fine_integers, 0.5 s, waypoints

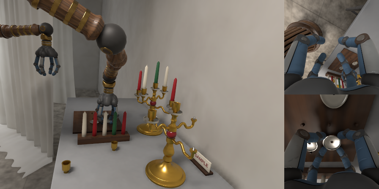R 678 -79 28, 0 0 -100, 35 -94 0, 53, tips 0 -36 179, 37 0 179, 0 37 179, -36 0 179. L 471 361 258, 0 0 -100, 66 75 0, 59, tips 0 40 179, 39 0 179, 0 -39 179, -39 0 179. Camera 93 -936 468, 69 68 -24, 71 -69 11
67815,-7945,2838,30919,5531,-1,5301,0,-3593,17894,3705,-32,17907,-3,3668,17899,-3566,-5,17908,47083,36059,25843,11053,29360,-51,5939,0,3966,17866,3938,0,17890,-1,-3933,17890,-3935,0,17891

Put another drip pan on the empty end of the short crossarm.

67732,-8443,5065,30953,5395,23,3498,0,-2428,17366,1864,-39,17090,-1,1906,17076,-1719,-7,17094,47116,36092,25817,11057,29357,-50,5931,0,4053,17864,3926,0,17895,-1,-3923,17895,-3925,0,17896
